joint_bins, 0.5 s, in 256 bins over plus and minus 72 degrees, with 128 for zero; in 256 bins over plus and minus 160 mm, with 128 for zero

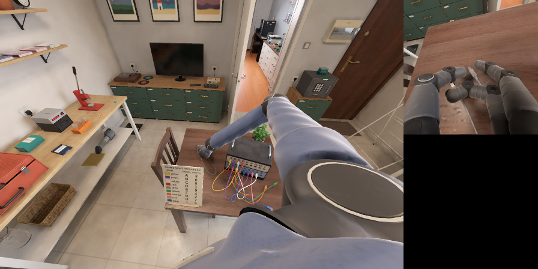R joints 70 51 -123 93 -15 -60 -108, 801 -507 801, 63 -41 -66, -68 -69 -22, 0, tips 0 -20 169, 15 16 178, -15 -25 119. Torso joints 917. Base. Camera 126 -54 1737, 61 -39 -69, -54 -84 0

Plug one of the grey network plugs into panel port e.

130 120 128 121 129 135 122 0 128 128 128 128 128 128 128 128 128 128 121 151 119
